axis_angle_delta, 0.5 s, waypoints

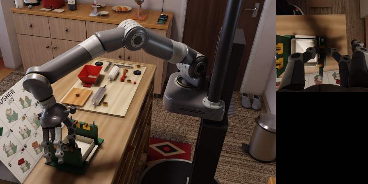R 473 512 119, -41 11 -91, 10 99 7, 13, tips 0 -20 175, 30 100 175, 0 16 177, -30 95 176. Base. Camera 37 1229 877, 19 -82 -53, -97 -25 4

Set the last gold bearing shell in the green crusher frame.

position: 0.1 0.0 -1.1; rotation: 0.21 -0.96 -0.20 0.2; gripper: 0.0; thumb: 0.0 1.6 -0.6; index: 0.0 0.0 0.0; middle: 0.0 -2.2 -1.0; ring: 0.0 0.0 0.0
base: 0.0 0.0 0.0
